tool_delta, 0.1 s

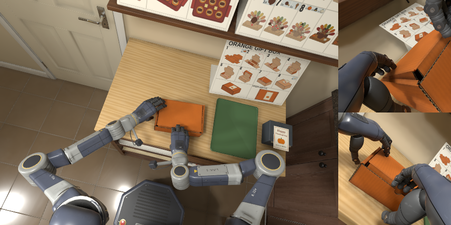R 105 877 208, 2 94 34, 5 -34 94, 55, tips 15 12 125, 21 81 126, 4 84 125, -12 82 122, -27 83 109. L 31 904 347, 49 78 39, -60 63 -49, 82, tips 16 2 124, 22 -93 126, 4 -96 125, -13 -96 122, -28 -97 106. Base. Camera 1876, 9 93 35, 100 -9 0

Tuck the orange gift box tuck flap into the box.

R497509473508503491501t500500500i500499500m500500500r500500500 L500504504498500500484t500501500i500514501m500500500r500500500l500500500 B500500500
